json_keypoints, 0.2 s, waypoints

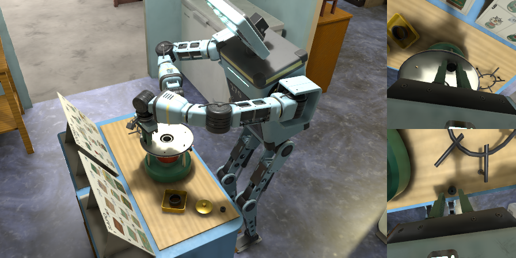R 358 -182 57, 1 0 -100, 0 -100 0, 33. L 574 2 207, 0 0 -100, 19 -98 0, 22. Base. Camera 937 1118 1247, -36 -68 -64, -89 45 2
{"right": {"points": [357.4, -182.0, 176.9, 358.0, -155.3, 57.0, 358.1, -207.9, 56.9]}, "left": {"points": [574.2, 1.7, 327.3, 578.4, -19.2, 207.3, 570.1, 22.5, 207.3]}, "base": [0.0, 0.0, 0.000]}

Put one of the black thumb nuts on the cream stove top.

{"right": {"points": [357.6, -182.3, 177.1, 358.3, -155.6, 57.2, 358.4, -208.2, 57.0]}, "left": {"points": [573.3, 1.3, 325.3, 570.8, -8.4, 205.3, 575.9, 10.9, 205.3]}, "base": [-0.1, 0.0, 0.000]}
